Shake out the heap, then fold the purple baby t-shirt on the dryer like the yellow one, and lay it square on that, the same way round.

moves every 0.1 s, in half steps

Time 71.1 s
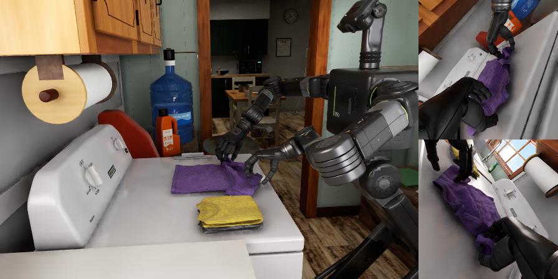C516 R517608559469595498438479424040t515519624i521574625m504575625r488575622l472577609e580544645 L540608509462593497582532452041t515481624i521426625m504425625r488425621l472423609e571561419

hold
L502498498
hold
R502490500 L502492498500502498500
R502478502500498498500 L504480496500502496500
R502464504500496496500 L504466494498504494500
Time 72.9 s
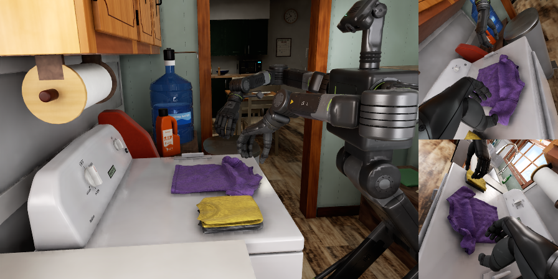C516 R519583569490599498458494409040t515519624i521574625m504575625r488575622l472577609e584528648 L535582492488599501560508420041t515481624i521426625m504425625r488425621l472423609e587531400

R503480520503484490500 L471480444497524488500
R505486522503486490500 L471486444497524488500
R503488520502488492500 L471488448497522490500
R503492518502490492500 L477492456498518492500
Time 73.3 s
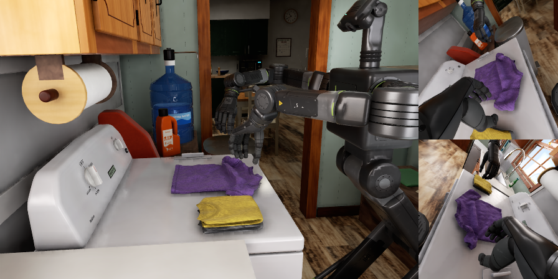C516 R519580573497600499468498405040t515519624i521574625m504575625r488575622l472577609e584528648 L528579480496600501546502411041t515481624i521426625m504425625r488425621l472423609e589531398

R503496512502492494500 L482496467498514494500
R504496508 L489498477498508496500
R502498504500498500500
hold
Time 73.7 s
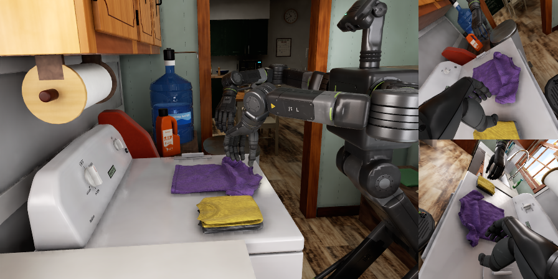C516 R519579575500600500472499404040t515519624i521574625m504575625r488575622l472577609e584528648 L526579475500600500540500408041t515481624i521426625m504425625r488425621l472423609e589532399

hold
R502498498r500499500l500499500 L502500502t500499500i500501500m500501500l500501500
R502502492502502500500t500502500i500499500r500497500l500498500 L502504506500502502500t500498500r500503500l500504500
R503508486502504500500t500510499i500495500m500498500 L499508510500506502500t500491498i500505499m500502499
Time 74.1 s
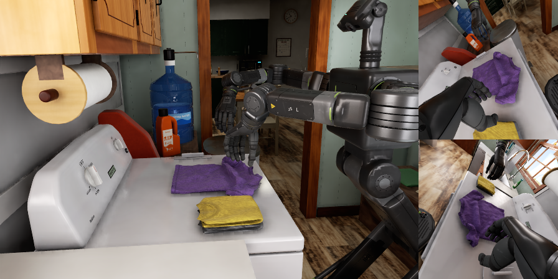C516 R519580575500600500471500404040t515520624i521574625m504575625r488574622l472576609e583528647 L526579476499600500540500408039t515480624i521427625m504426625r488426621l472424609e589532399

R503514480502508502500t500501500i500499500m500500501 L499514516498508502500t500498500i500502500m500502500r500502500
R503520476502510504500t500509498i500495499m500497499e498494498 L499520522498510504500t500495500i500503500m500502500r500501500
R504526474502512506500t500497500i500501500m500498500 L498526526500512506500t501488498i500506499m500504499e483506511
R504528472502514506500t500497501 L498530526500514506500t500499500i500501500m500501500
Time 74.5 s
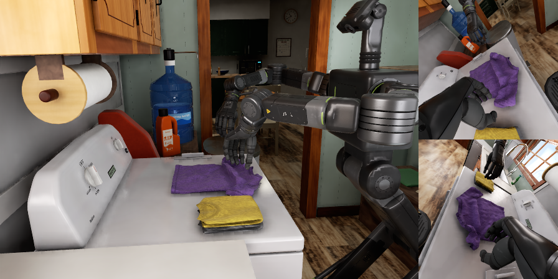C516 R520585570497600502465501406029t515527623i521570625m504572625r488572622l472575609e582527646 L525584480497600499533500406027t516472624i521432625m504429625r488428621l472427609e585534401

R504528474502514506500 L499528524500514506500t499505501i500498501
R505534476502512504500 L501534520498514504500i500496501
R503532480502512504500 L499532518498514506500
R503532484502514506500 L499532514498514506500
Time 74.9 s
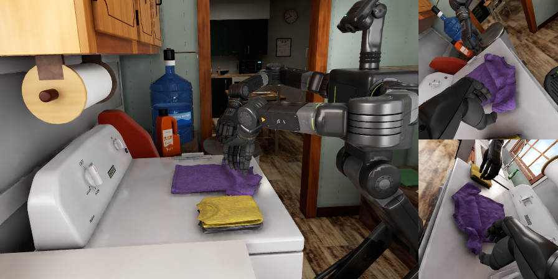C516 R520591565494600503456501410035t515522625i521572625m504572625r488572622l472575609e580527645 L524591485493600499523500403032t515476624i521429626m504429625r488428621l472427609e581536404

R503532486502514506500 L501534512500514506500
R505534488502512504500 L504534508500514506500
R504534492502508504500 L502534504
R502536496 L502536500500504502500
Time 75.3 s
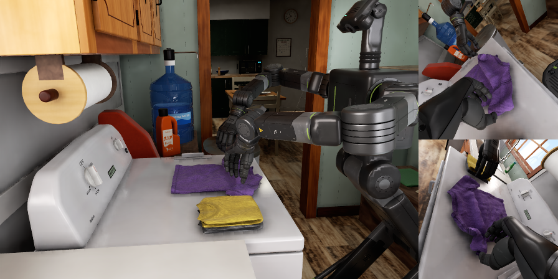C516 R520599563491599505448500415035t515522625i521572625m504572625r488572622l472575609e578529644 L524599487489599499514500401033t515477625i521429626m504429625r488428621l472427609e580540406

R502536498 L502536500
R502536498e490508495 L502536500
R502534500 L502534500
R500530500 L502530500
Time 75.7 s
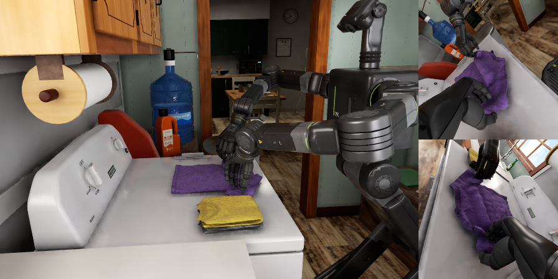C516 R520607563491599505448500415035t515522625i521572625m504572625r488572622l472575609e576531642 L524607487489599499513500401033t515477625i521429626m504429625r488428621l472427609e579544406

R502524498 L502524500
R502516500 L502516500
L502506500500500500500
hold
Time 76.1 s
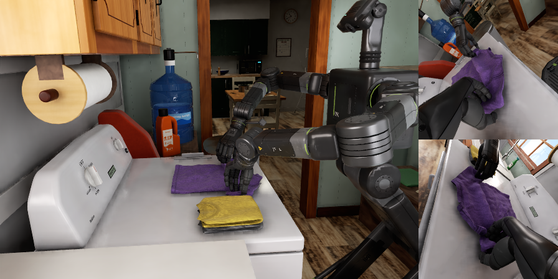C516 R520611563491599505448500415035t515522625i521572625m504572625r488572622l472575609e575533642 L524611487489599499513500401032t515477625i521429626m504429625r488428621l472427609e579546407

R502500500
hold
Rt500503500i500498500m500497500r500497500l500497500 Lt500496500i500504500m500502500r500502500l500503500
Rt500506500i500496500m500495500r500495500l500495500 Lt500494500i500506500m500505500r500505500l500505500
Rr500495500l500495500 L502500498t500494500i500506500l500505500
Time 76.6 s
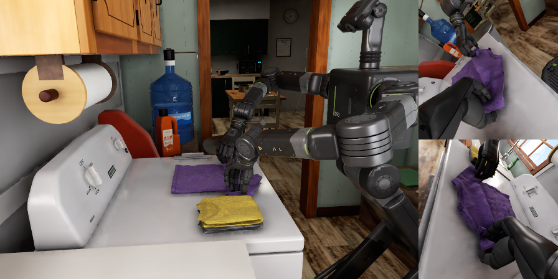C516 R520611563491599505448500415030t515525625i521570625m504569625r488569622l472572609e575533642 L524611487489599499513500401026t515473625i521432626m504431625r488431621l472430609e579546407

Rt500505500i500496500m500495500r500495500l500495500 Lt500495500i500506500m500505500r500505500l500505500e498490500
Rt500505500i500496500m500495500r500495500l500495500 Lt500496500i500506500m500505500r500505500l500505500
Ri500496500m500495500r500495500l500495500 Lt500495500i500506500m500505500r500505500l500505500
Rt500504500i500496500m500495500r500495500l500495500 Lt500495500i500507500m500505500r500505500l501505500
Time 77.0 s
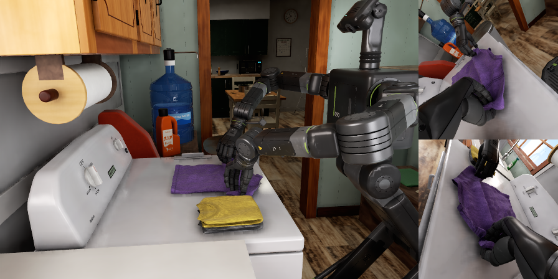C516 R520611563491599505448499415019t515531625i521565625m504563625r488563622l472565609e575533642 L524611487489599499513500401014t515467625i521439626m504438625r488437621l472436609e579545407

Rt500505500i500496500m500495500r500495500l500495500 Lt500495500i500507500m500505500r500505500l501505500
Rt500505500i500496500m500495500r500495500l500495500 L502500500t500495500i500507499m500505500r500505500l500505500
Rt500505500i500496500m500495500r500495500l501495500 Lt500495500i500508499m500505500r500505500l500505500
Rt500505500i500496500m500495500r500494500l501495500 Lt500494500i500508499m500505500r500505500l500505500
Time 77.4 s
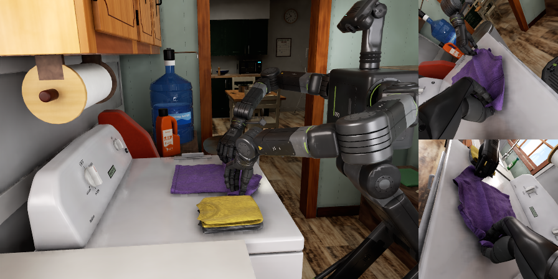C516 R520611563491599505448499415008t515536625i521561625m504557626r488557622l472559609e575533642 L524611487489599499513500401003t515462625i521445626m504444625r488444622l472442609e579545407

Rt500506500i500495500m500494500r500494500l500495500 Lt500493500i500508498m500505500r500505500l500505500
Rt500506499i500495500m500494499r500494500l500495500 Lt500491499i500504499m500506500r500505500l500505500
Rt500508499i500494500m500493499r500494499l500495500 Lt501496498m500506499r500505500l500505500
Ri500493500m500493499l500495500 Lt501493498i500505499m500503499r500505500
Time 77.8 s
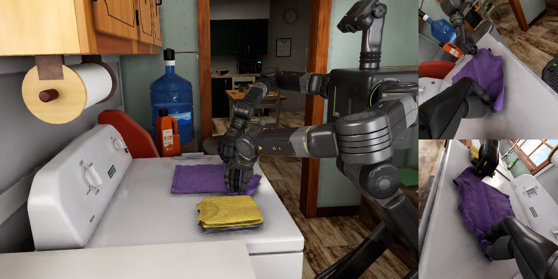C516 R520611562491599505448499415002t515538626i521558626m504553626r488550622l472552609e575533642 L524611487489599499513500401000t514462626i521447627m503447627r488450622l472449609e579545407

Rt500503499 Lt502477493i499514495m501507497
Rt501519493i499489496m501493496 Lt504464486i497521491m501510495
Rt503534486i499483492m502489494r500499500 Lt505456478i496525488m501513493
Rt505544478i498478489m502487492 Lt505456478m502514493
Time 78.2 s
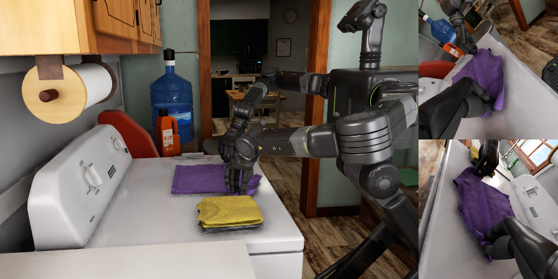C516 R520611562491599505448499415000t515539626i522555626m504551627r488548621l472549609e575533642 L524611487489599499513500401000t515460626i523447626m502449626r488453622l472451609e579545407

hold
hold
Rt504539479m503489494
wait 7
R502504502
hold
hold
R502500502 L502498498
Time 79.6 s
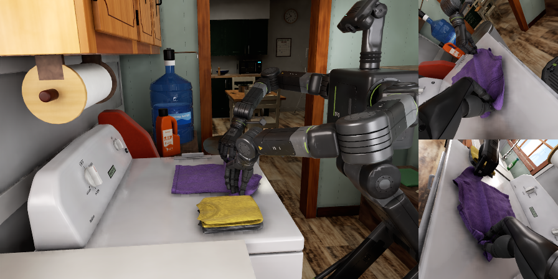C516 R520611563491599505448499415000t516542625i522556626m502549626r488547621l472549609e575533642 L524611487489599499513500401000t515459626i522447627m501450626r488453622l472451609e579545407

R504496504 L502494498
R506492506 L502488498
R506486508 L502484498
R507484508 L502484498
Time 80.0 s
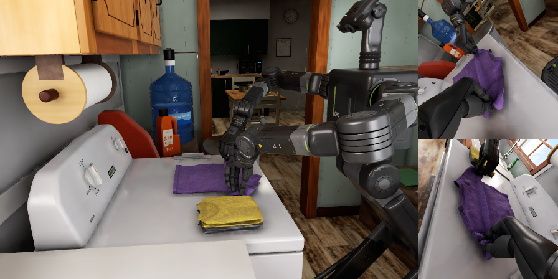C516 R520609564491599505448500415000t516542625i523556626m502549626r488547621l472549609e576533643 L524609487489599499513500401000t515459626i522446627m501450626r488453622l472451609e579544406

R509484511500498500500 L504486496
R509488515500492500500 L504488496
R511490515500488500500 L502488496
R511492517500488500500 L502490494
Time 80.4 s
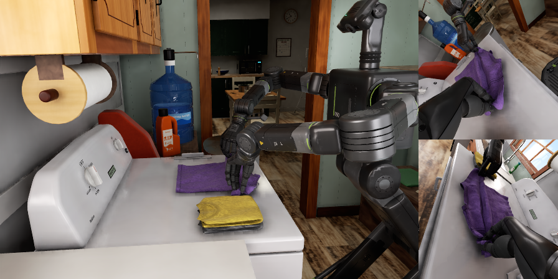C516 R522607567491599504453500412000t516542625i523556626m502549626r487547622l472549609e579532645 L524607486489599499513500401000t515458626i522446627m501450626r488453622l472451609e580543406

R511492517500486500500 L504492494
R511494517500488500500 L506496494
R509496517500490500500e513498511 L506496494
R509498515502492500500e510496507 L504498492
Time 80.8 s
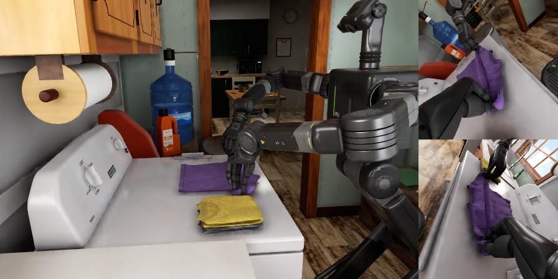C516 R524606570490599503461499408000t516542625i523556626m502550626r487547622l472549609e583532647 L525606486489599499513501401000t515458626i522446627m501450626r488453622l472451609e580543405

R507498512502494500500
L502500494
Li496527487
hold
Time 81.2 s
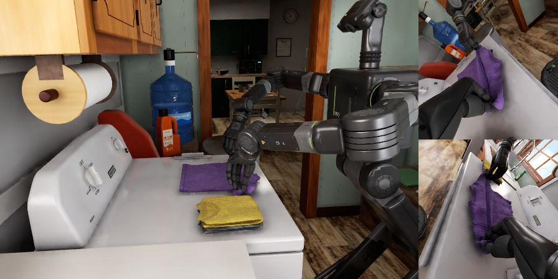C516 R525606571490599503463500407000t516542625i523556627m502550626r487547622l472549609e584532648 L525606486489599499513501401000t515458626i522446627m501450626r488453622l472451609e581543405

hold
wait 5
R502498500 L504498498
R504498496 L506498502
R506496494 L508498506
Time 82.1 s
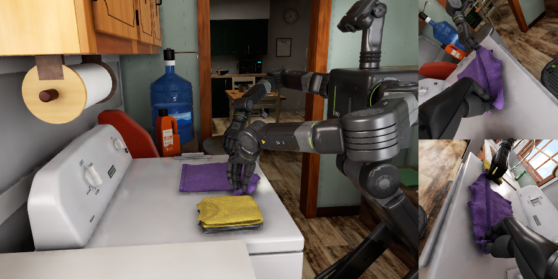C516 R525606570490599503463500407000t516542625i523556627m502550626r487547622l472549609e583532648 L525606486489599499513501401000t515457626i522445627m501450626r488453622l472451609e581543405

R508496493 L509498509
R512498495 L512498507
R514498497 L516498505
R516498499 L518498503
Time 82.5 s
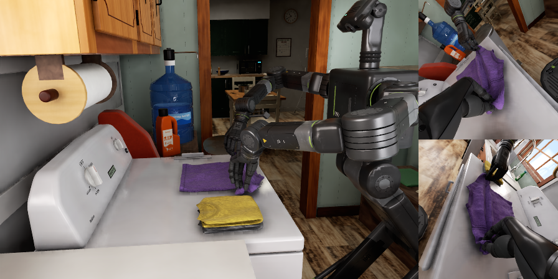C516 R527606569490599504463500407000t516542625i523556627m502549626r488547621l472549609e584532648 L528606488489599499513500401000t515458626i522446627m502450626r488453622l472451609e581542405

R518498499 L518498501
R520500499 L520500501
R520500499 L520500501
R520500499 L520502501
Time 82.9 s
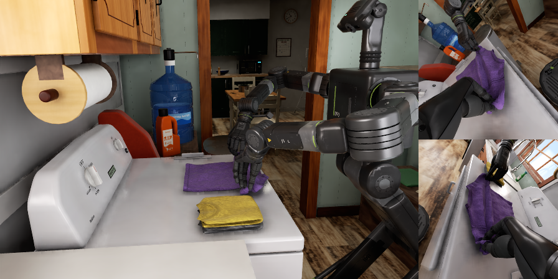C516 R531606569490599504463500407000t516542625i523556627m502549626r488547621l472549609e586532649 L531606488489599499513500401000t515458626i522446627m502450626r488453622l472451609e582542404

R518500499 L518502499
R516500501 L516500499
R512500501 L512500499
hold
